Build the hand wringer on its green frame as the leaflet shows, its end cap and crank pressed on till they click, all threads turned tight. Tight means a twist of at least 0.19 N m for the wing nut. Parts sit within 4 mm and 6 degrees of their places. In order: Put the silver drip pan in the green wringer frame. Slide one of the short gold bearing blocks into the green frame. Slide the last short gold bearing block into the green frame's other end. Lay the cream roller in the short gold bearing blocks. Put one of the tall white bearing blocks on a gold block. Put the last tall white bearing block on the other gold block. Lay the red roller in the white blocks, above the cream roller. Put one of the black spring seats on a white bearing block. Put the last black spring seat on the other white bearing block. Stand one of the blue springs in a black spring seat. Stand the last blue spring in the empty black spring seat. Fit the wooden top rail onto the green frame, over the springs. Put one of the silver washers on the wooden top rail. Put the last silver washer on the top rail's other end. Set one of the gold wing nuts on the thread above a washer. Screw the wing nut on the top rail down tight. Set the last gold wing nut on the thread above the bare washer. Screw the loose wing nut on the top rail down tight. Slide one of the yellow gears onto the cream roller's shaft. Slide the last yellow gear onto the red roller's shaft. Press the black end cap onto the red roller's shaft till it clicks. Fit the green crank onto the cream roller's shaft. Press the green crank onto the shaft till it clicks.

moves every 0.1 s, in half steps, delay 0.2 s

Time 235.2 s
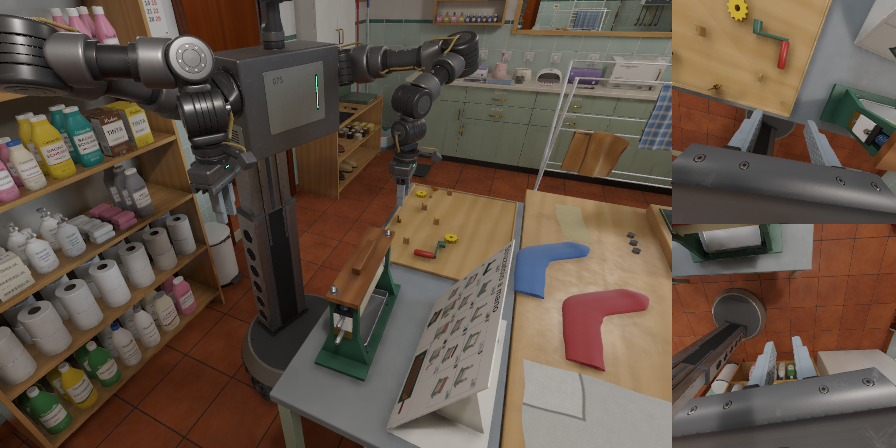C534 R439598408500600500474500403024e380518398 L548640498500600499469499405059e589545538

L523582635502464500500
L518584631500466500500
L509590620500470500500
L503590601500476500500
L498582572500482500500e489576579
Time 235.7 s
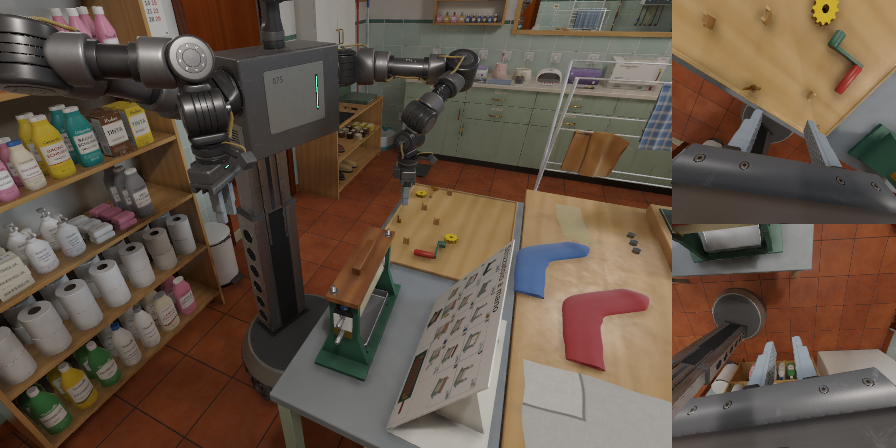C534 R439598408500600500474500403024e380518398 L554659530500600500499500400059e596563567

L499564542500490498500e490560553
L500538516
hold
L500502498500500500500
hold
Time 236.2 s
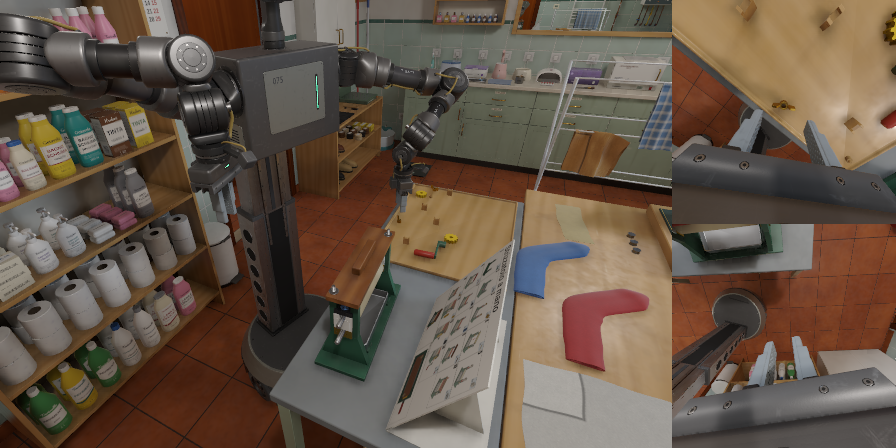C534 R439598408500600500474500403024e380518398 L554675543500600500509500400059e595574578

hold
hold
hold
hold
hold
